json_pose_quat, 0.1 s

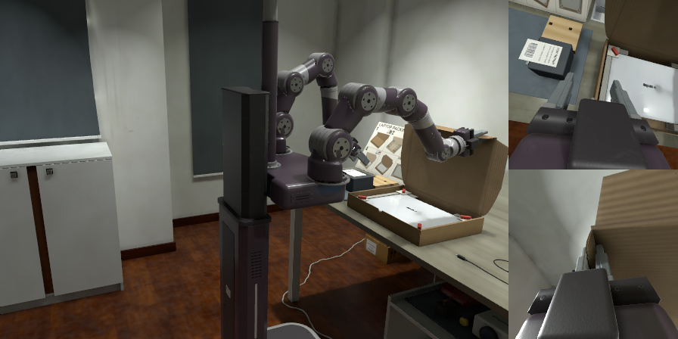R 734 -160 370, 98 4 18, 18 0 -98, 13. L 498 238 202, 75 5 -66, 7 -100 0, 70. Base. Camera -620 -1229 662, 37 89 -27, 92 -38 1
{"right": {"position": [0.734, -0.160, 0.370], "rotation": [0.555, -0.463, 0.440, -0.533], "gripper": 0.013}, "left": {"position": [0.498, 0.238, 0.202], "rotation": [0.014, -0.911, -0.034, -0.411], "gripper": 0.070}, "base": [0.000, 0.000, 0.000]}

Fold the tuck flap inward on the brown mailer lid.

{"right": {"position": [0.729, -0.160, 0.358], "rotation": [0.606, -0.393, 0.366, -0.587]}, "left": {"position": [0.499, 0.238, 0.202]}}
